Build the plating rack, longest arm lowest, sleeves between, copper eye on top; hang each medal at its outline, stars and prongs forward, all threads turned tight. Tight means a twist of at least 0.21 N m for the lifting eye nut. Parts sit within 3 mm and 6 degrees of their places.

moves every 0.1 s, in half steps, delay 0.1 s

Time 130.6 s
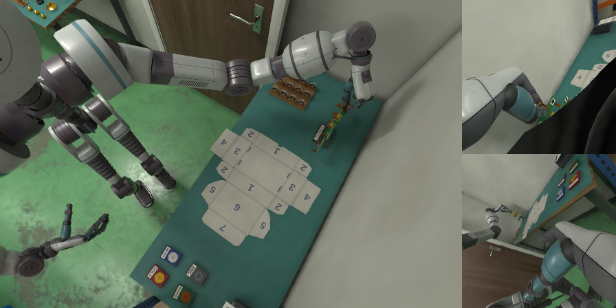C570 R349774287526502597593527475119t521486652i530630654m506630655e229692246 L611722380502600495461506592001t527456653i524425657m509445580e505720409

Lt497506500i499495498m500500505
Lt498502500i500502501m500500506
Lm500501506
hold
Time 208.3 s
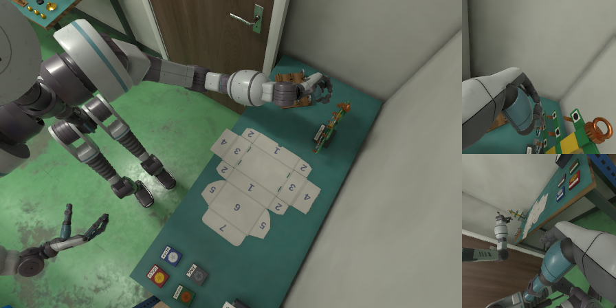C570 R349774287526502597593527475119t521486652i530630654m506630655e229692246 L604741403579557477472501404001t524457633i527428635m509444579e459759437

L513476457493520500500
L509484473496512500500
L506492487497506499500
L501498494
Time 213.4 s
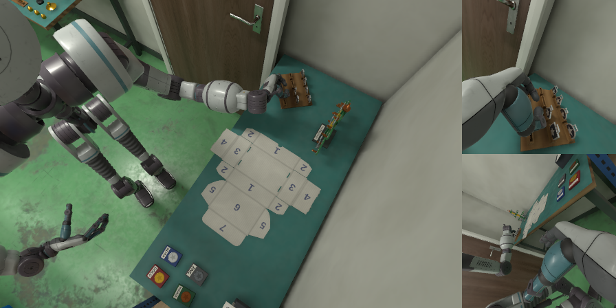C570 R349774287526502597593527475119t521486652i530630654m506630655e229692246 L566777436577562515521497402006t524461633i527423635m508446593e425774435

hold
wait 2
L509504504498502501500
L520508506496504500500
L532512510493504500500
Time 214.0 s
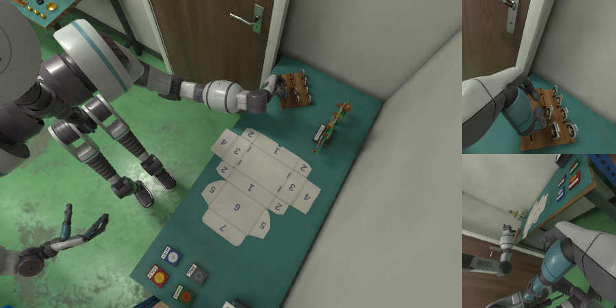C570 R349774287526502597593527475119t521486652i530630654m506630655e229692246 L567777436577562514520497402006t524461633i527423635m508446593e426774435

L539516513492506498500
L538516512492506498500e519494505
L531512509e518494506
L522508505e517494501
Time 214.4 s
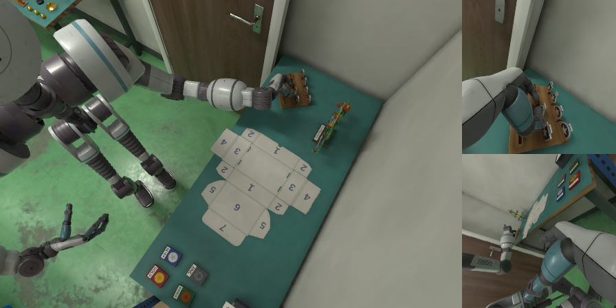C570 R349774287526502597593527475119t521486652i530630654m506630655e229692246 L575780438578562508516491402006t524461633i527423635m508446593e429773435

L517506501
L509504499
hold
L500500500
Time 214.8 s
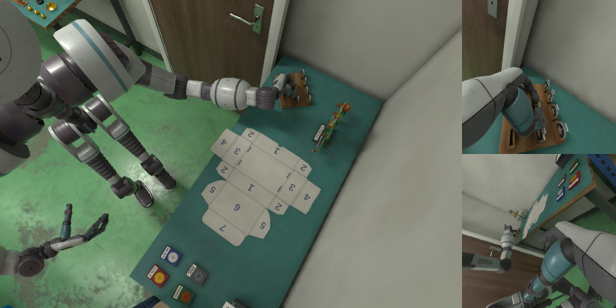C570 R349774287526502597593527475119t521486652i530630654m506630655e229692246 L578782438578562507516491402006t524461633i527423635m508446593e432772435

Lt500498500i500502500
Lt500494500i500505500
hold
Li501505500
Lt500501500
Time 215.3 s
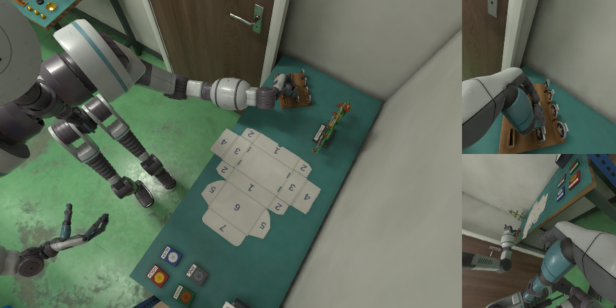C570 R349774287526502597593527475119t521486652i530630654m506630655e229692246 L578782438578562507516491402000t524456633i527427636m508446593e432772435

Lt500500499i500502499m500500499
Lt500497497i500503497m500500497
Lt501495497i501504497m500501496
Lm500500496
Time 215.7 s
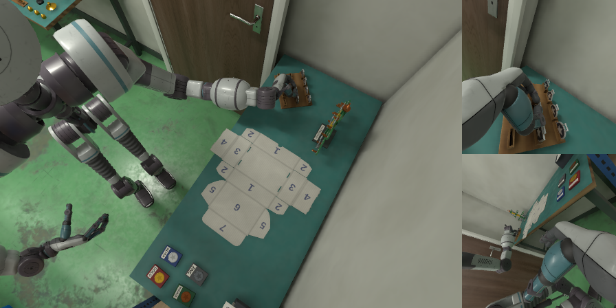C570 R349774287526502597593527475119t521486652i530630654m506630655e229692246 L578782438578562507516491402000t524457633i527428636m508446592e432772435

Lt501494498i501506498m500500496
Lm500500496
Lm500500496
Lm500500496
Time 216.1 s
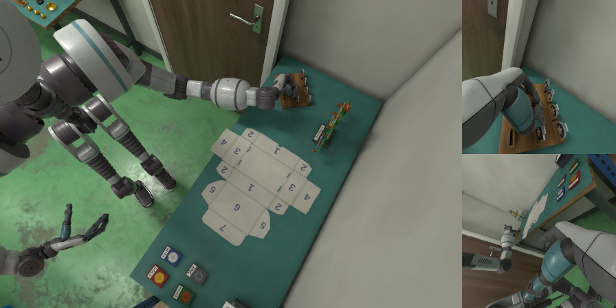C570 R349774287526502597593527475119t521486652i530630654m506630655e229692246 L578782438578562507516491402000t524457633i527428636m508446587e432772435

L500498500
L500490500m500500496
L501480502
L503462501500502500500
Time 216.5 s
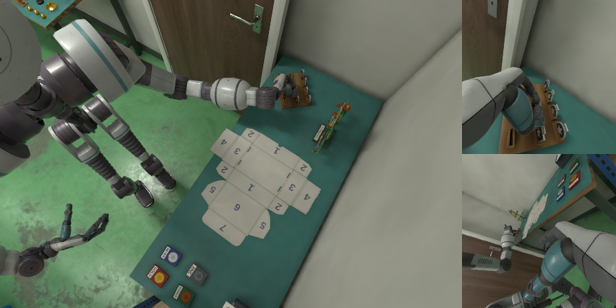C570 R349774287526502597593527475119t521486652i530630654m506630655e229692246 L578781439578562507516491402000t524457633i527428636m508446581e432772435

L510450496500506500500m500499498e514490515
L524446485501516497500e519482523
L540452473502526496500e522478528
L558452457503534493500e531474530
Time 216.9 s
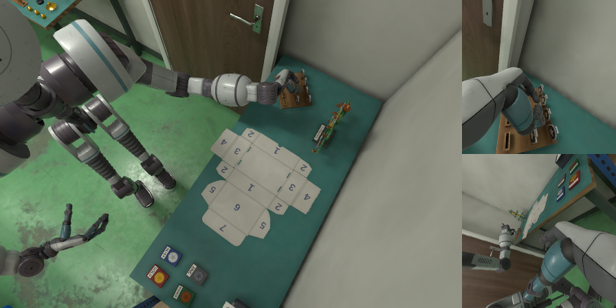C570 R349774287526502597593527475119t521486652i530630654m506630655e229692246 L582771436579561501508491401000t524457633i527428636m508445579e436768439

L567456444503538493500e540472527
L573460431503536493500e548472517
L573466424501534494500e554472507
L571472421501530494500e556472498
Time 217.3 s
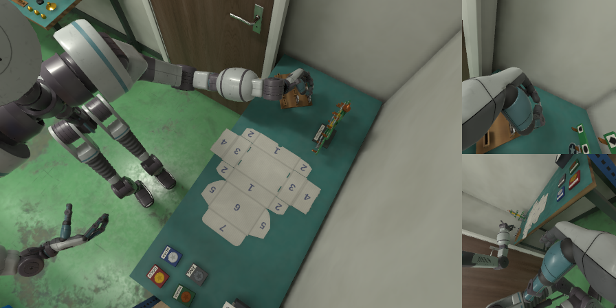C570 R349774287526502597593527475119t521486652i530630654m506630655e229692245 L594762425580559485486494401000t524457633i527428636m508445579e443764443

L566476424502528496500e555474494
L557482432502524496500e547478492
L544488446501518497500e538482493
L530492465501512497500e526486496
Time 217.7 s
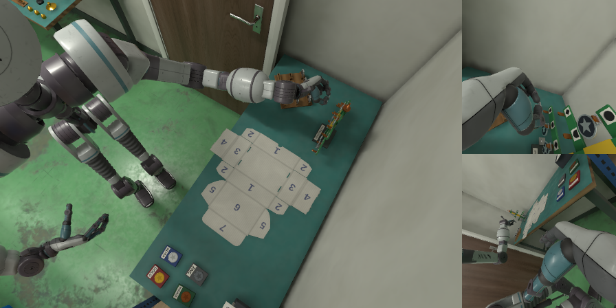C570 R349774287526502597593527475119t521486652i530630654m506630655e229692245 L608757409577557470467496406000t524457633i527428636m508445579e455759441

L517496478499508498500
L508498490
hold
L500500500
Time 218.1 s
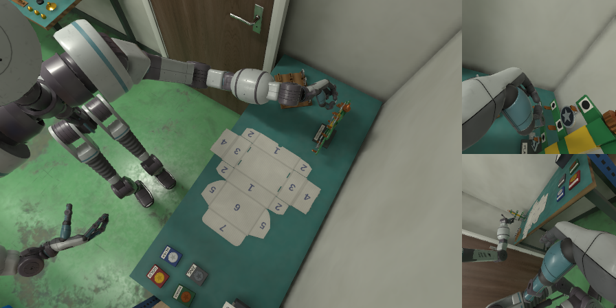C570 R349774287526502597593527475119t521486652i530630654m506630655e229692245 L613756403575556466461496408000t524457633i527428636m508445579e459757440

hold
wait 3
L503502498496502505500
L508502495489502509500
L515500493485502514500
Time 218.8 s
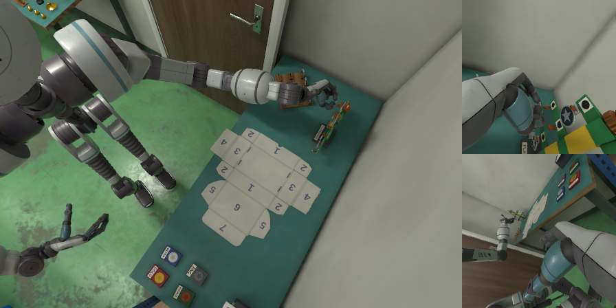C570 R349774287526502597593527475119t521486652i530630654m506630655e229692245 L613756403574557465460495408000t524457633i527428636m508445579e459756440

L517500489483502515500
L519500488484502512500
L517502489486500508500
L515502491493500504500e517490494
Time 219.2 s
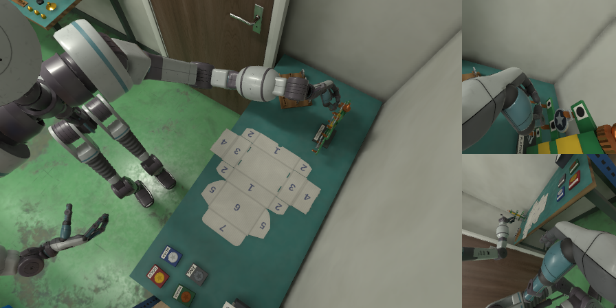C570 R349774287526502597593527475119t521486652i530630654m506630655e229692245 L616757401569559457460481410000t524457633i527428636m508445579e464754438

L512504493497500502500t501496498i501504497
Lt500499499i500502499
Lt500501500i500499500
hold
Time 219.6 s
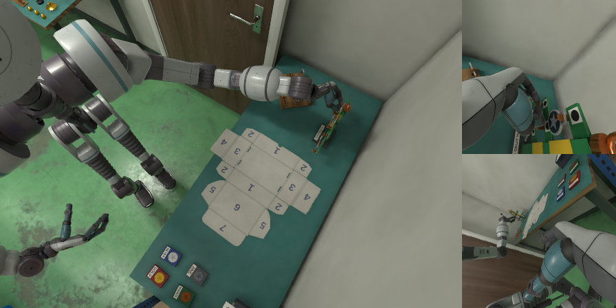C570 R349774287526502597593527475119t521486652i530630654m506630655e229692246 L619757399567558455461476411000t524457633i527428636m508445579e467753436

L500500500t500501500i500498500
Lt500502500i500498500m500500501
Lt500501500i500498500m500501507
Lm500502509
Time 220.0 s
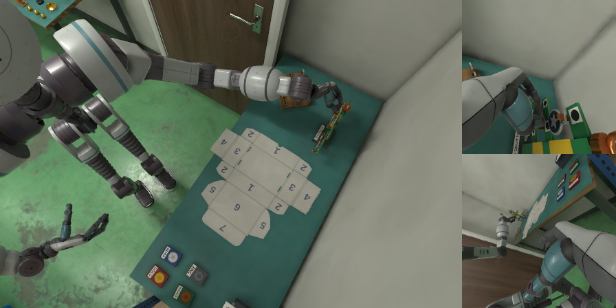C570 R349774287526502597593527475119t521486652i530630654m506630655e229692246 L619757399567558455461476411002t524458633i527426636m508445579e467753436

Lm500501509
Lm500500507
Lm500499505
hold
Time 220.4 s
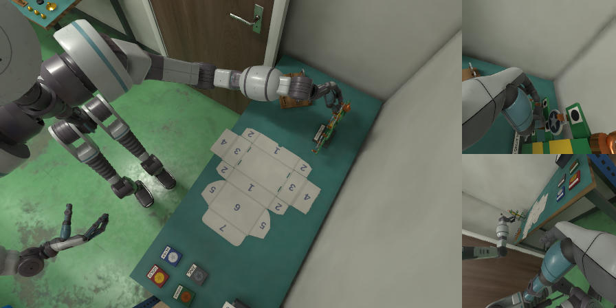C570 R349774287526502597593527475119t521486652i530630654m506630655e229692246 L619757399567558455461476411003t524459633i527425636m508447590e467753436

hold
hold
hold
hold
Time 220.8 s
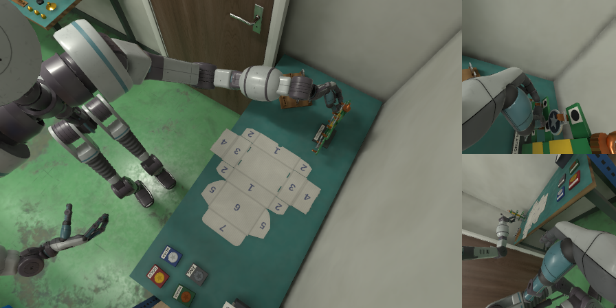C570 R349774287526502597593527475119t521486652i530630654m506630655e229692246 L619757399567558455461476411003t524459633i527425636m508446592e467753436

hold
hold
hold
hold
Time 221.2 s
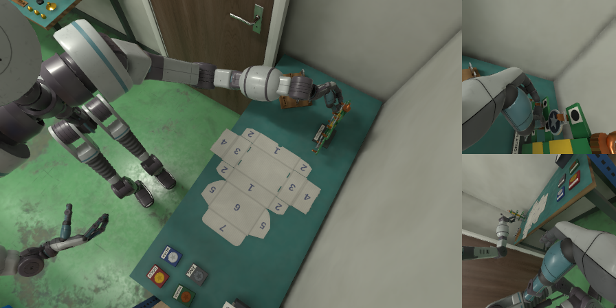C570 R349774287526502597593527475119t521486652i530630654m506630655e229692246 L619757399567558455461476411003t524459633i527425636m508446592e467753436

L498498501
L490492506
L478488514t500501500i499499499
L458490524503494501500t500502500i499498499
L441498530506486501500
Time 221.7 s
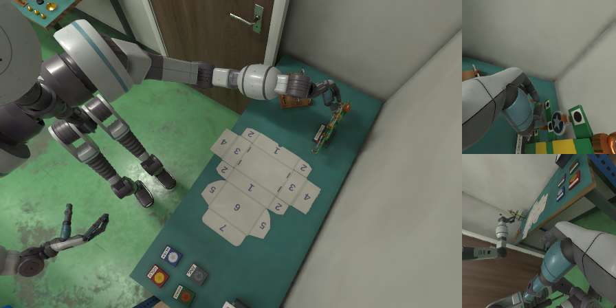C570 R349774287526502597593527475119t521486652i530630654m506630655e229692245 L615755401568558455461476411004t524459633i526424635m508446592e465754438

L422518534509476499500e443534507
L411538534512468500500e434540501
L404550536513464502500e431544491
L404552536514462500500e434542485
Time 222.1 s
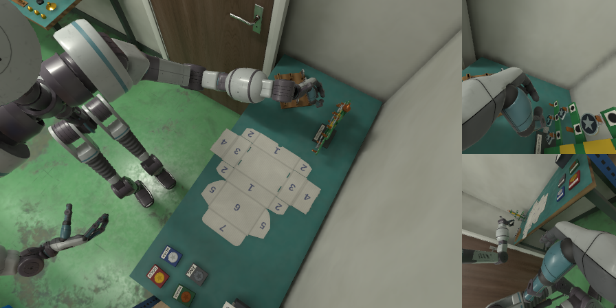C570 R349774287526502597593527475119t521486652i530630654m506630655e229692246 L599760409574561472478483404006t524461633i526423635m508446592e454760440

L404554536514460500500e436540483
L406552535514462500500e439536481
L412548533512464500500e445530483
L423542531512468500500e453524482
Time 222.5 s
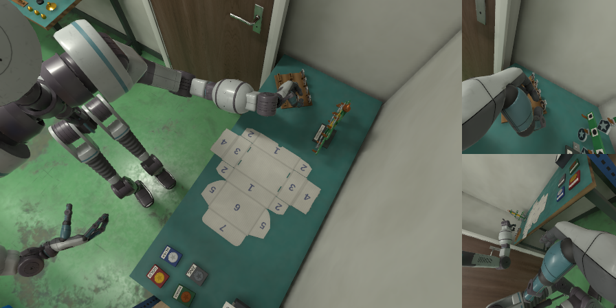C570 R349774287526502597593527475119t521486652i530630654m506630655e229692245 L579771418578562499505492400006t524461633i526423635m508446592e440769437

L444532523510476501500e468516487
L466522514507484500500e482510490
L484510505e493504493
L496506500501496502500e500502496
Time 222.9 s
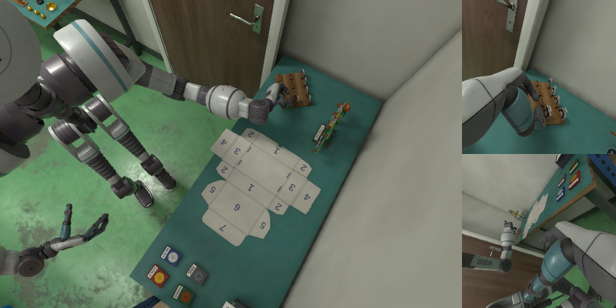C570 R349774287526502597593527475119t521486652i530630654m506630655e229692245 L568777423578562514520498402006t524461633i526423635m508446592e432772435

L500500500
hold
hold
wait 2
L510504501
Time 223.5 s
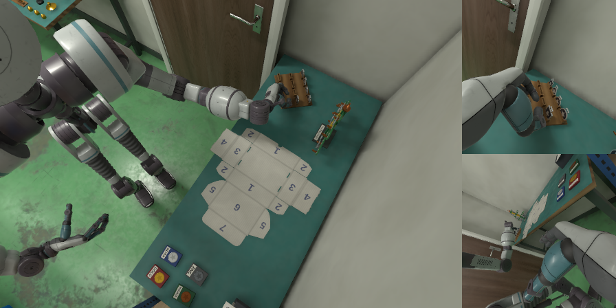C570 R349774287526502597593527475119t521486652i530630654m506630655e229692246 L568777423577562515521498402006t524461633i526423635m508446592e432772434

L521510503502500499500
L532516506503500501500
L539520509503500501500
L538518507e527492498
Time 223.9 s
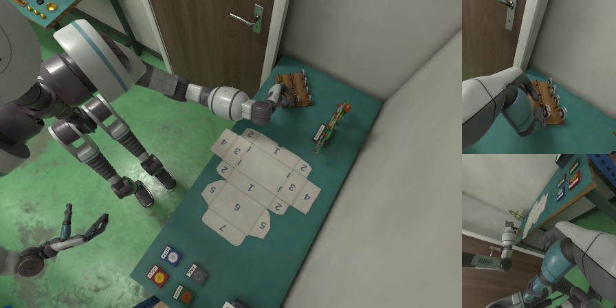C570 R349774287526502597593527475119t521486652i530630654m506630655e229692246 L572779424577562516521499402006t524461633i526423635m508446592e434772433

L532514506
L524508504
L517506504
L508504502
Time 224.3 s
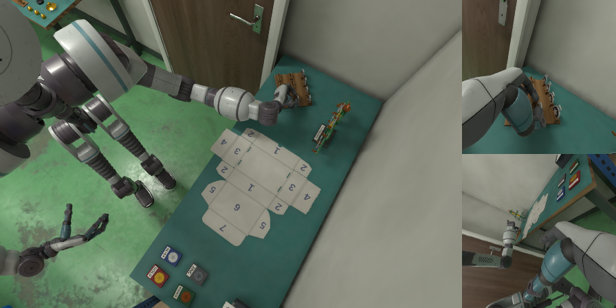C570 R349774287526502597593527475119t521486652i530630654m506630655e229692245 L579782425577562516521500402006t524461633i526423635m508446592e439771432

hold
hold
Lt500496500i500503500
Lt500494500i500505500
hold
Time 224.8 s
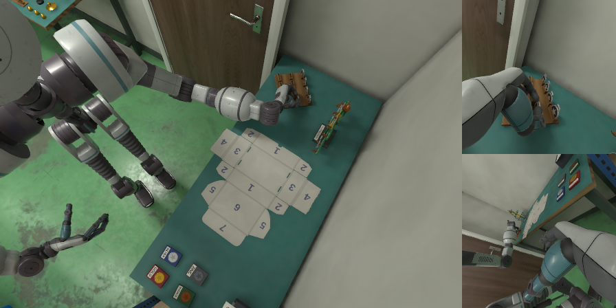C570 R349774287526502597593527475119t521486652i530630654m506630655e229692245 L580782426577562516521500402004t524459633i526424635m508446592e440771432

Lt500496500i500505500
Lt500501500i500501500
Lt500499498i500502498m500500499
Lt501497497i501504497m500501496
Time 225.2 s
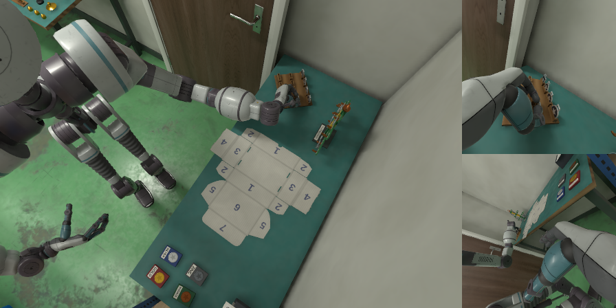C570 R349774287526502597593527475119t521486652i530630654m506630655e229692245 L580782426577562516521500402000t524457634i527427636m508446592e440771432

L502500499t501495497
Li501505498m500500496
Lm500500496
Lm500500496
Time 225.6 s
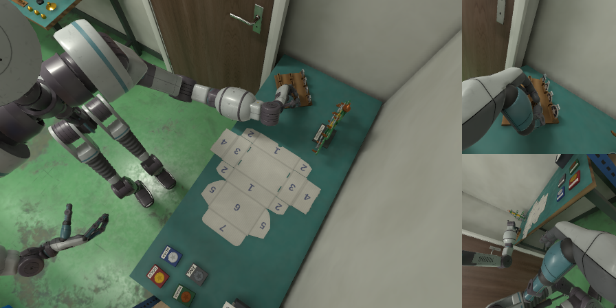C570 R349774287526502597593527475119t521486652i530630654m506630655e229692245 L580782426577562516521500402000t524457633i527427635m509446588e440771432

Lm500500496
hold
L500496500m500500496
L500488500
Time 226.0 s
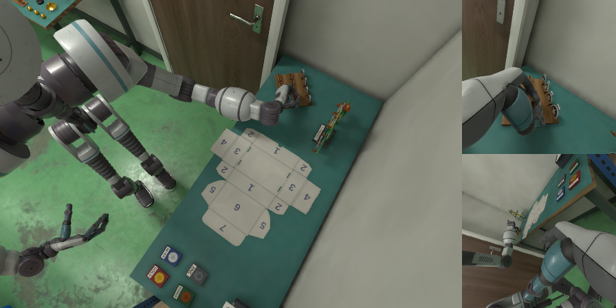C570 R349774287526502597593527475119t521486652i530630654m506630655e229692245 L580782426577562516521500402000t524457633i527427635m509446583e440771432

L501474497
L502458496500502500500m500499498
L511454488500508500500e516488511
L522460475500514500500e519486516
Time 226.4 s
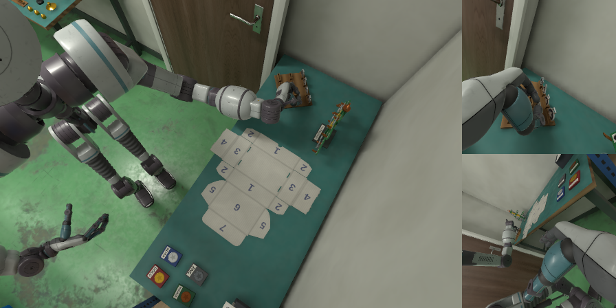C570 R349774287526502597593527475119t521486652i530630654m506630655e229692246 L580776425577562515520500402000t524457633i527427635m509446580e441770432

L534466460501524497500m500499499e521484515
L547466447498532497500e522482517
L555460437497538495500e528478518
L559458433497542495500e532476520
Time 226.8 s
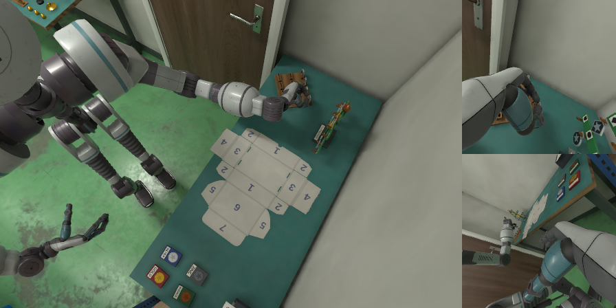C570 R349774287526502597593527475119t521486652i530630654m506630655e229692246 L589768415580561500501499400001t524457633i527427635m509444579e446767435

L559460433498542497500e534472521
L557462436498540497500e536470520
L550466443497536495500e532472518
L540472454498528497500e526476515
